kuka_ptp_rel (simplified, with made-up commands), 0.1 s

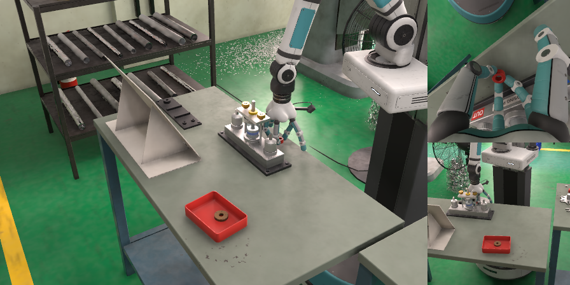R joints -2 31 132 0 17 -16, 429 16 23, 0 0 -100, 95 31 -1, 21, tips 0 -19 146, 91 -29 144, 11 15 146, -11 15 146, -93 -30 144. Torso joints 752. Base. Camera 906 1274 857, -16 -83 -54, -98 21 -3

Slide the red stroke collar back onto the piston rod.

PTP_REL {A1 0.01, A2 -3.15, A3 0.35, A4 0.02, A5 2.80, A6 -0.03}
GRIP(5.8)
SET_index({index_x -1.4, index_y 0.7, index_z 1.0})
SET_middle({middle_x 0.5, middle_y 1.0, middle_z 0.5})
SET_ring({ring_x -1.3, ring_y 1.2, ring_z 1.4})
